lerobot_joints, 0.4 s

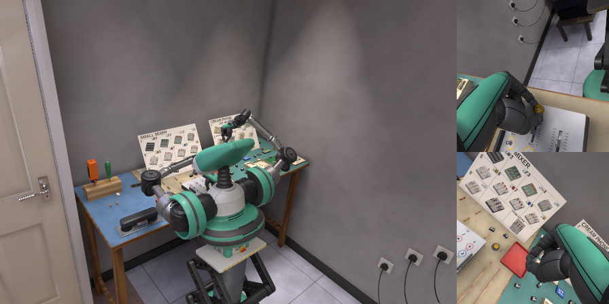R joints 130 79 -79 108 94 -90 21, 470 -335 292, 2 1 -100, 98 17 2, 0, tips 14 42 123, 17 53 125, 7 44 68, -10 41 61, -21 41 55. L joints 102 4 -91 83 124 -69 -62, 363 -170 48, 0 0 -100, 71 70 0, 4, tips 15 -32 125, 16 -60 126, 7 -44 71, -9 -40 63, -21 -39 57. Torso joints 191. Base. Camera -785 764 1065, 66 -60 -45, -63 -77 8
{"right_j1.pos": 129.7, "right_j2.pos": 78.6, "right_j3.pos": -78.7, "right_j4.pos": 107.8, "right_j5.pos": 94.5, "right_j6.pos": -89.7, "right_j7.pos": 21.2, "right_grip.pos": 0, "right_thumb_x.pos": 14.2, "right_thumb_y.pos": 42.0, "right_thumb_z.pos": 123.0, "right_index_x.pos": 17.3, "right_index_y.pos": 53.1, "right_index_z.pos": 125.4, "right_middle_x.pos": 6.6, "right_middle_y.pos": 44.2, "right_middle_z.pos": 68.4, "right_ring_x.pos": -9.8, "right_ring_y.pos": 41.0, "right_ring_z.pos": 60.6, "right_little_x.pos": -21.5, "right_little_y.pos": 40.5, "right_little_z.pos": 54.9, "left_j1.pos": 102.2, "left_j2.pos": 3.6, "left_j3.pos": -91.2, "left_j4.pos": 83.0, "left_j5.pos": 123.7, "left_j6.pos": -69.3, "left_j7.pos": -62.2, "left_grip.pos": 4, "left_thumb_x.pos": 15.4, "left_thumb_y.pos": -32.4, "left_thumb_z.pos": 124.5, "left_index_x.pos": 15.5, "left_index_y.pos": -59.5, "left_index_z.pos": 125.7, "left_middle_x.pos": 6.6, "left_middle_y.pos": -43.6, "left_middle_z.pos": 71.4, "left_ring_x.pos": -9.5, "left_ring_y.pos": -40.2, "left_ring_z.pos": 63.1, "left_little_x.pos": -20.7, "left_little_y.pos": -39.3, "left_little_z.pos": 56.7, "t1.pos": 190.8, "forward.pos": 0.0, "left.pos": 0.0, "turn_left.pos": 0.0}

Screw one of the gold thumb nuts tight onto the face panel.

{"right_j1.pos": 129.9, "right_j2.pos": 78.6, "right_j3.pos": -78.6, "right_j4.pos": 107.6, "right_j5.pos": 94.6, "right_j6.pos": -89.9, "right_j7.pos": 21.2, "right_grip.pos": 0, "right_thumb_x.pos": 14.6, "right_thumb_y.pos": 45.5, "right_thumb_z.pos": 122.0, "right_index_x.pos": 17.7, "right_index_y.pos": 50.1, "right_index_z.pos": 124.8, "right_middle_x.pos": 6.6, "right_middle_y.pos": 44.3, "right_middle_z.pos": 68.5, "right_ring_x.pos": -10.0, "right_ring_y.pos": 40.8, "right_ring_z.pos": 60.8, "right_little_x.pos": -21.1, "right_little_y.pos": 40.4, "right_little_z.pos": 55.1, "left_j1.pos": 101.0, "left_j2.pos": -5.9, "left_j3.pos": -89.7, "left_j4.pos": 69.3, "left_j5.pos": 126.6, "left_j6.pos": -86.7, "left_j7.pos": -85.4, "left_grip.pos": 0, "left_thumb_x.pos": 15.8, "left_thumb_y.pos": -41.9, "left_thumb_z.pos": 121.6, "left_index_x.pos": 16.7, "left_index_y.pos": -50.9, "left_index_z.pos": 122.8, "left_middle_x.pos": 6.6, "left_middle_y.pos": -43.7, "left_middle_z.pos": 66.3, "left_ring_x.pos": -9.5, "left_ring_y.pos": -40.2, "left_ring_z.pos": 59.0, "left_little_x.pos": -20.6, "left_little_y.pos": -39.3, "left_little_z.pos": 52.9, "t1.pos": 189.3, "forward.pos": 0.0, "left.pos": 0.0, "turn_left.pos": 0.0}
